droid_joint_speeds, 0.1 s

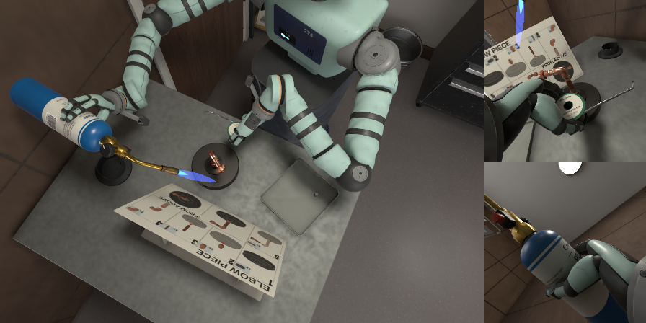R joints 73 45 -53 74 84 52 -48, 728 -151 379, 95 28 15, -14 -4 99, 64, tips 14 3 104, 18 82 106, 4 77 106. L joints 72 45 -57 136 84 -123 157, 423 40 140, 8 -36 -93, -97 -23 0, 48, tips 14 -8 104, 18 -69 105, 3 -69 105. Torso joints 232. Base. Camera 689 314 979, -23 -22 -95, -68 74 -1

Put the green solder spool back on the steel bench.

[0.21, -0.13, 0.04, -0.27, -0.13, 0.07, 0.04, 0.39, 0.000, 0.000, 0.000, 0.000, 0.000, 0.000, 0.000, 0.000, 0.000, 0.05, -0.68, -0.19, -0.61, -0.49, 0.18, -0.20, 0.58, 0.000, 0.000, 0.000, 0.000, 0.000, 0.000, 0.000, 0.000, 0.000, -0.007, 0.000, 0.000, 0.00]
